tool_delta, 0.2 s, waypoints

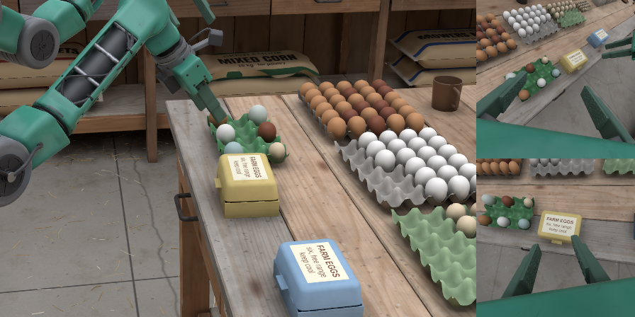R -37 549 1372, 47 84 28, 51 0 -86, 55. L -91 460 1684, 53 68 -51, -64 -8 -77, 104. Camera 747, 1 42 91, 100 -2 0

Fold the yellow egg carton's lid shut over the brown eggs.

R492500476500499500535 L500500500500500500500
